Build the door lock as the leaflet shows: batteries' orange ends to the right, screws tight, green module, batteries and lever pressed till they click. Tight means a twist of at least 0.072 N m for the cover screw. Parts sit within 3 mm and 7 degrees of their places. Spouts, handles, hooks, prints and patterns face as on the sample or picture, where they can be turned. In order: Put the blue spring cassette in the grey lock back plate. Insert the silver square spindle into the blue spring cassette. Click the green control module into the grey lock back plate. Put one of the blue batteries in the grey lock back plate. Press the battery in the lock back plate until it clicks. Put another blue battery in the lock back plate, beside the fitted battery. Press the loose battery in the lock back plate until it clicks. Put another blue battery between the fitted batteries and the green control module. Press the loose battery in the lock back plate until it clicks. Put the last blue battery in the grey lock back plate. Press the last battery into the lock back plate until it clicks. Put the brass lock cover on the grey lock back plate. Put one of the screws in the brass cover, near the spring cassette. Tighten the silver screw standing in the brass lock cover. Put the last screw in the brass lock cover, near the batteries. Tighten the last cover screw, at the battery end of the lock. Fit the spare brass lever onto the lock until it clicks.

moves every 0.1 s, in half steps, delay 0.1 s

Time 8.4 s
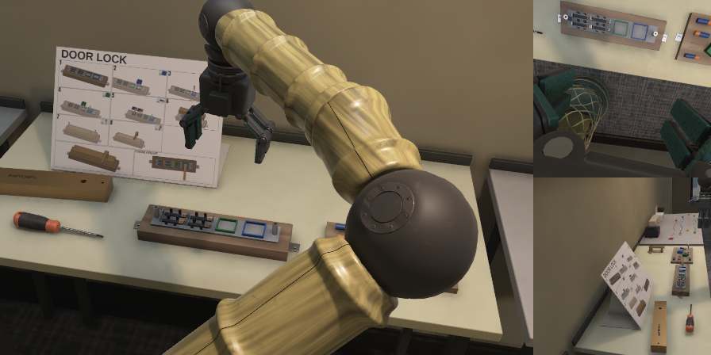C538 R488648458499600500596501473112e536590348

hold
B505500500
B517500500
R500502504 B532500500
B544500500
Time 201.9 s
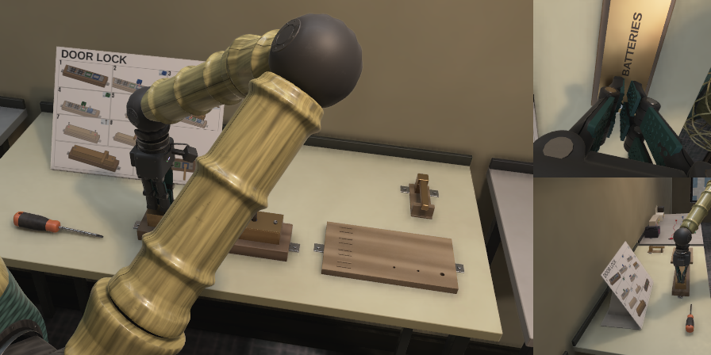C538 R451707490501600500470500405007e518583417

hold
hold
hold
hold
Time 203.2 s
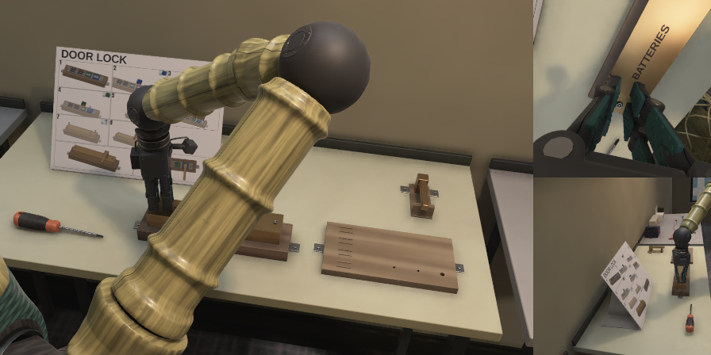C538 R451707492501600501517500402015e521585417

R494500510499394498500e539550512
R493500508500394500500e535548512
R492500506500394500500e532546511
R490500503500394500500e528544511
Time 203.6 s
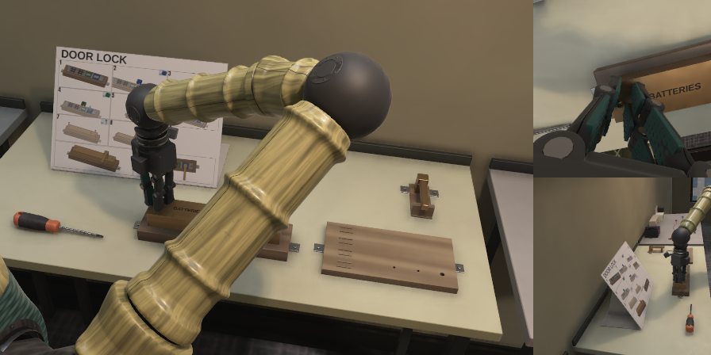C538 R449706494501600502584500445015e530596420

R488500503500394500500e526544512
R489500501500394500500e521542512
R489502496499396498500e520540510
R489502496499396498500e519538511
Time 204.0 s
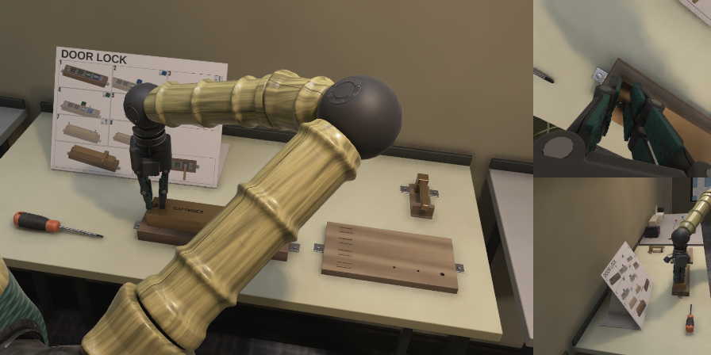C538 R447706494499600502597500523016e536606422

R490500494498394501500e518536509
R492500493498394501500e515536508
R494500492500394500500e516534505
R494500492500394500500e513532505
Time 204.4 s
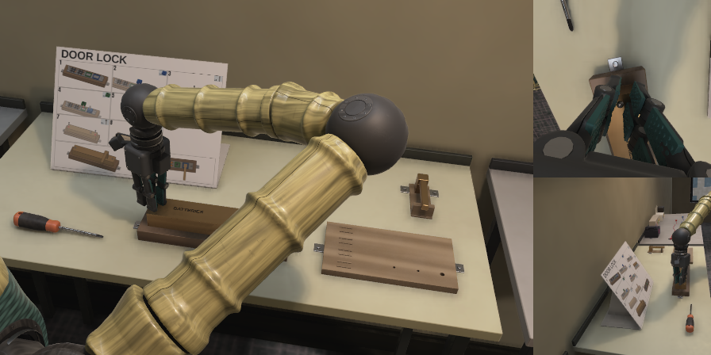C538 R445707493498600500550501586015e540614424

R497500490499396498500e513530505
R499500489499398498500e515532504
R502500490500398500500e513530503
R505500491500398500500e513524498
